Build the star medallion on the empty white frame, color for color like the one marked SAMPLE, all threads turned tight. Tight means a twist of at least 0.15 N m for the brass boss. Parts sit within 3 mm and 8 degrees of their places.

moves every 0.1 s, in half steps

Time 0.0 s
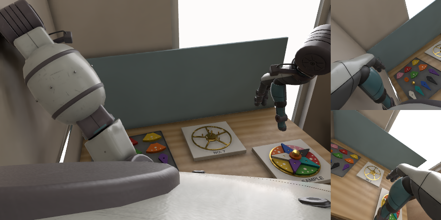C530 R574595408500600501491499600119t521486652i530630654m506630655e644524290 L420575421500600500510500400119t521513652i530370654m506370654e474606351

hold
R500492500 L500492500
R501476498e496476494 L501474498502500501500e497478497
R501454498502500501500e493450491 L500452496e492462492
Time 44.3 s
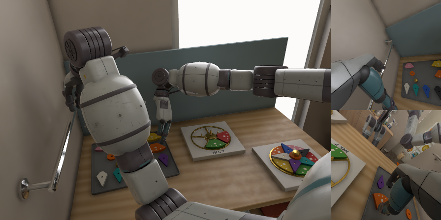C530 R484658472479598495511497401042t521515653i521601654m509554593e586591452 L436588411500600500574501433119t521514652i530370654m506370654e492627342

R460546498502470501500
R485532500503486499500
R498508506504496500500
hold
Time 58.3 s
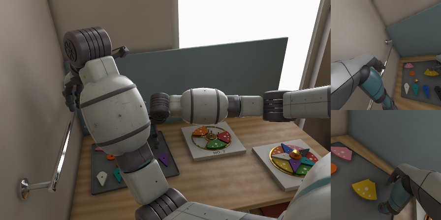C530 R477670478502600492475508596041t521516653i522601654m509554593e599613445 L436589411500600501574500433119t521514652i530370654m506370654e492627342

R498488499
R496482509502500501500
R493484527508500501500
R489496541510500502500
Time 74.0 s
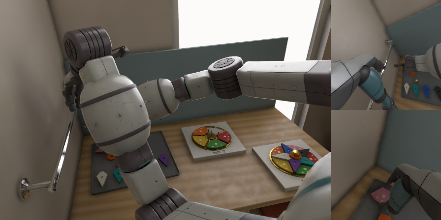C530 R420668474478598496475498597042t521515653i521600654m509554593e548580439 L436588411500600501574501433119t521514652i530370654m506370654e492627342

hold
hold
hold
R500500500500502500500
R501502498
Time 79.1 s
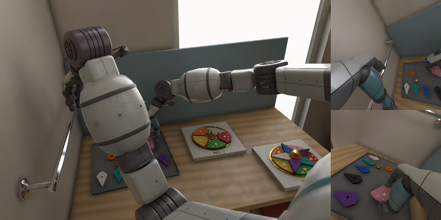C530 R469668475504598478403498476034t521519653i522592654m509555581e591589455 L436588411500600501574501433119t521514652i530370654m506370654e492627342

hold
hold
hold
R502508501
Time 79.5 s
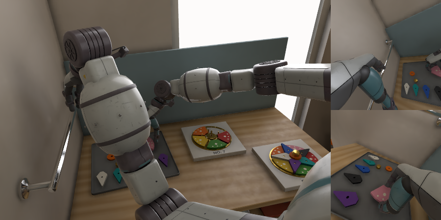C530 R469669475504598478403499476034t521519653i522592654m509555581e591588455 L436589411500600501574501433119t521514652i530370654m506370654e492627342

R502514501
R500520500
R498518499
R500512500
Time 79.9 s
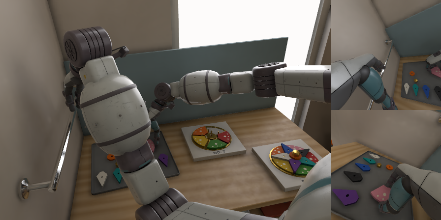C530 R469672475504598478403498475034t521519653i522592654m509555581e590590454 L436589411500600501574501433119t521514652i530370654m506370654e493627342

hold
hold
hold
Rt500503500i500497500
Rt500499500i500499500
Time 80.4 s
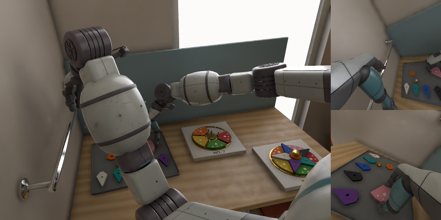C530 R469672475504598478403499475034t521519653i522592654m509555581e590591454 L436588411500600501574501433119t521514652i530370654m506370654e493627342

Ri500501500
Rt500499500
Rt500499500i500501500
Rt500498500i500501500
Rt500494500i500505500m500500501
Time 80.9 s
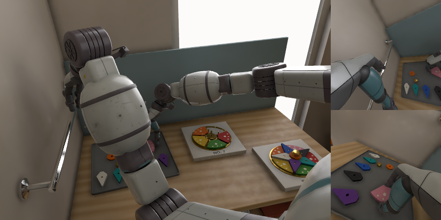C530 R469672475504598478403499476036t521518653i521594654m509555581e590591454 L436589411500600501574501433119t521514652i530370654m506370654e493627342

Rt500494500i500507500m500499506
Rt500494500i500505500m500500507
Rm500500507
Rm500500506
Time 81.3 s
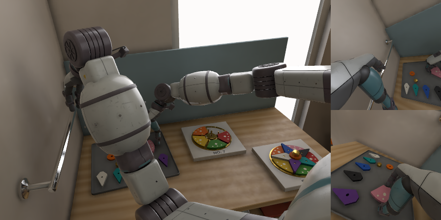C530 R469672475504598478403499476045t521512653i521600654m509555588e590591454 L436589411500600501574501433119t521514652i530370654m506370654e493627342

R500500500t500499500
R500482500t500501500e508484508
R500450500500504500500m500500501e517468516
R499436502502520501500t500503500e539458521
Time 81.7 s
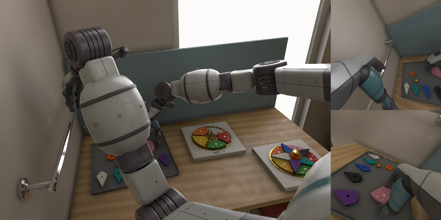C530 R469668475504598478403499477045t521512653i521600654m509554592e592588455 L436589411500600500574500433119t521514652i530370654m506370654e492628342

R500452500504542502500t500503500e557448524
R504478500504556500500e556432526
R505492498504554502500e537420525
R502496501504548502500t500501500e519420517
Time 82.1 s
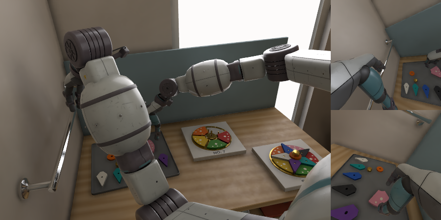C530 R469662475497598481400499509042t521515653i521600654m509554592e601574460 L436589411500600501574501433119t521514652i530370654m506370654e492628342

R502502501502542501500
R501504498503540499500
R503504497503540499500
R501500498503540499500e497470503
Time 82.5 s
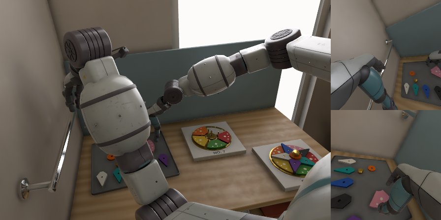C530 R469662475492598484407499537042t521515653i521600654m509554592e602564462 L436589411500600500574500433119t521514652i530370654m506370654e492627342

R501502498503540499500
R498502499503542497500
R500502500503552497500
R497500501505564498500e486526496
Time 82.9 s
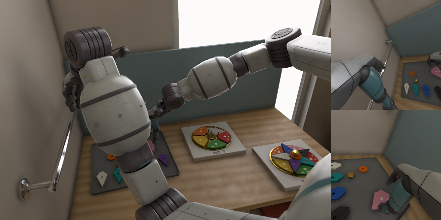C530 R469662475489599489423499564042t521515653i521600654m509554592e602564462 L436589411500600501574501433119t521514652i530370654m506370654e492627342

R498502499506572496500
R496502498505578493500e447524491
R498504499505582493500
R496504498503584493500e417520480
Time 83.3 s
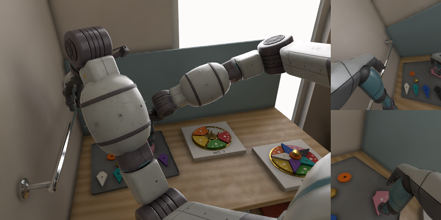C530 R469663476488599496459499591042t521515653i521600654m509554592e594570460 L436588411500600501574501433119t521514652i530370654m506370654e492627342

R499506497503584493500
R496502498502584490500e402518469
R499508497500584489500
R496504498499584491500
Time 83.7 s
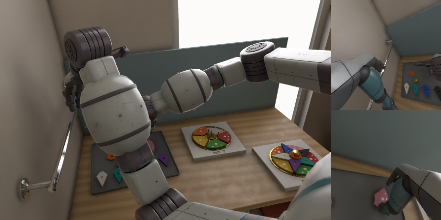C530 R469664476492600503524499597042t521515653i521600654m509554592e576574455 L436589411500600500574500433119t521514652i530370654m506370654e492628342

R498504499498584490500e405528453
R498506499497584492500
R496502498497584492500
R499506497494584493500e411528443
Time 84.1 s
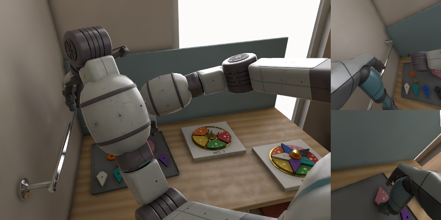C530 R469664477498600504574499568042t521515653i521600654m509554592e559580445 L436588411500600501574501433119t521514652i530370654m506370654e492627342

R499506497493576495500
R500502500495564496500
R501504498497544497500
R501504498499522497500
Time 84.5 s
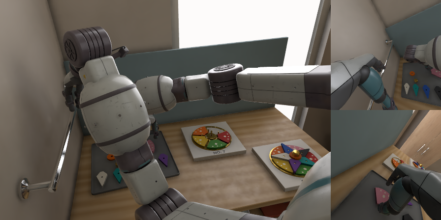C530 R469665476501600501596499528042t521515653i521600654m509554592e546584436 L436589411500600501574501433119t521514652i530370654m506370654e492627342

R500500500
hold
hold
hold
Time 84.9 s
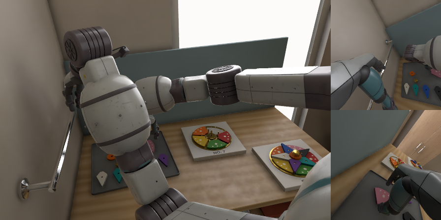C530 R469665476502600501597498526042t521515653i521600654m509554592e545584435 L436588411500600501574501433119t521514652i530370654m506370654e492627342

R505512489500502500500
R509524480
R507530483500502500500
R502526494
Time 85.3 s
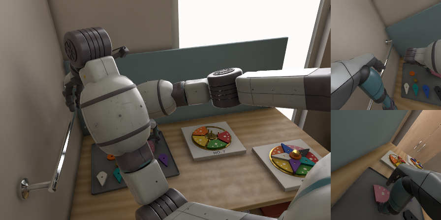C530 R470669473502600501597498524042t521515653i521600654m509554592e546587435 L436589411500600501574501433119t521514652i530370654m506370654e492627342

R500522500
R500522500
R500514500
hold
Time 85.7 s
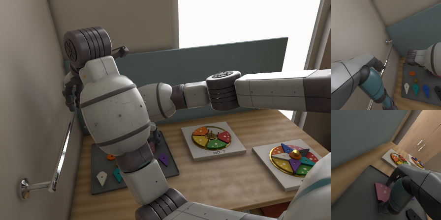C530 R470673473502600501597498524042t521515653i521600654m509554592e545589433 L436589411500600501574501433119t521514652i530370654m506370654e492627342

hold
hold
Rt500502500i500498500
Rt500505500i500495500
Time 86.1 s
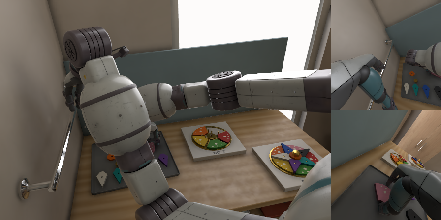C530 R470673473502600501597498524042t521515653i521600654m509554592e545589433 L436589411500600501574501433119t521514652i530370654m506370654e492627342

hold
Rt500505500i500495500
Rt500505500i500495500
Ri500495500
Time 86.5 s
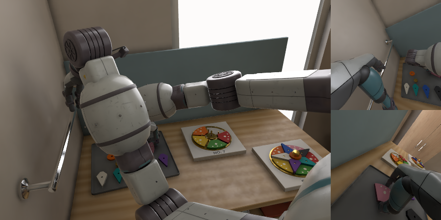C530 R470673473501600501597499524035t521518653i522593655m509554592e546589433 L436589411500600501574501433119t521514652i530370654m506370654e492627342

Rt500504500i500499500
Rt500503500i500498500
Rt501506499i501495499m500500496
hold
Rt501507499i501494499m500500496
R500494500m500500496
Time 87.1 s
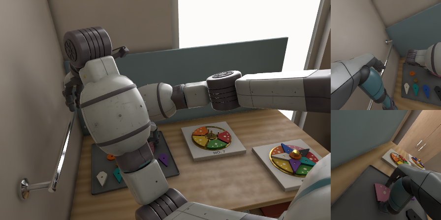C530 R470673473501600501597499524034t521519653i522592654m509554589e546589433 L436589411500600501574501433119t521514652i530370654m506370654e492627342

R500482500m500500496
R500458500t500507500m500500496e506474516
R504438502m500500496e516464524
R521420507500494500500e541458541
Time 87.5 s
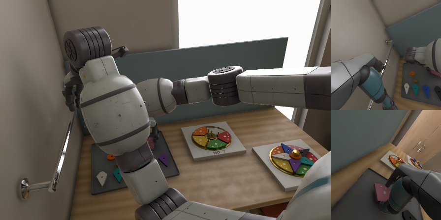C530 R470667474502600501597498524033t521519653i522592654m509555584e547585437 L436588411500600501574501433119t521514652i530370654m506370654e492627342

R545422512498486499500e569456557
R579444525498476499500m500501498e598434576
R608478533498470499500e619428579
R624498535498466499500e635444570
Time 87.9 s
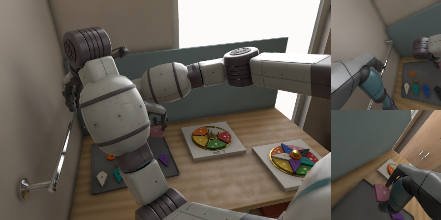C530 R484654478501600502592498539034t521519653i522592654m509555581e565573450 L436589411500600501574500433119t521514652i530370654m506370654e492628342

R624500535496464498500e639464557
R624500535496464498500e640474544
R622500534498464499500e639474535
R620498534498466499500e641472525
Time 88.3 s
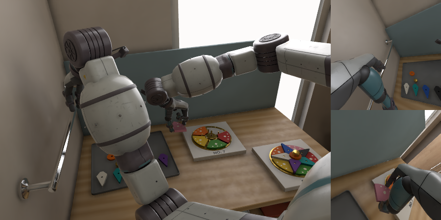C530 R509654485501600502579498561034t521519653i522592654m509556580e594566460 L436588411500600501574501433119t521514652i530370654m506370654e492627342

R620502534498466499500e641476516
R620502535498466499500e642478508
R620500535498464499500e645476501
R620502534497464501500e648486489
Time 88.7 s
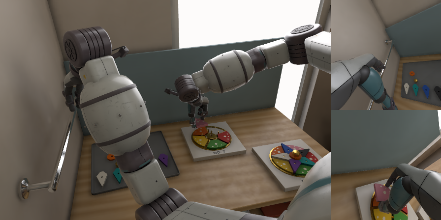C530 R533654492502600501562498579034t521520653i522592654m509556580e623561463 L436588411500600501574501433119t521514652i530370654m506370654e492627342

R615504531499466502500
R589518525500474500500
R557536515500484500500
R524532506500492500500
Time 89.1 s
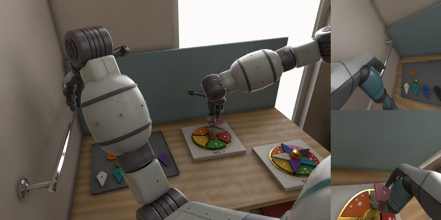C530 R552658497501600501545499589034t521520653i522592654m509556580e644561459 L437588411500600501574501433119t521514652i530370654m506370654e493627342

R505512504
hold
R500500500
hold
